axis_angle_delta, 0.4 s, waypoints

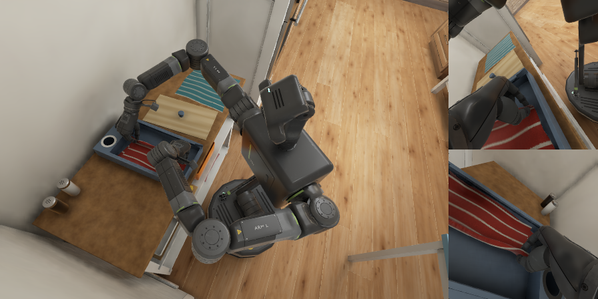R 477 -390 40, -2 4 -100, 80 60 0, 0, tips 16 39 124, 17 53 125, 7 45 63, -10 43 56, -22 42 51. L 319 -211 40, 0 -1 -100, 73 69 0, 0, tips 14 -35 124, 18 -49 124, 6 -45 63, -11 -43 56, -22 -42 51. Base. Camera 426 220 834, -31 -44 -85, -89 45 9

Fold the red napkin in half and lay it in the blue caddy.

right position: -2.3 -1.9 -0.9; rotation: -0.25 0.93 0.27 0.2; thumb: 0.1 1.3 -0.5; index: 0.2 -1.1 -0.4; middle: 0.0 0.0 0.0; ring: 0.0 -0.1 0.0; little: 0.0 0.0 0.0
left position: -2.2 -1.9 -0.9; rotation: -0.93 -0.12 0.36 0.1; thumb: 0.3 -1.3 -0.4; index: 0.2 0.9 -0.4; middle: 0.0 0.0 0.0; ring: 0.0 0.0 0.0; little: 0.1 0.0 0.0
base: 0.0 0.0 0.0
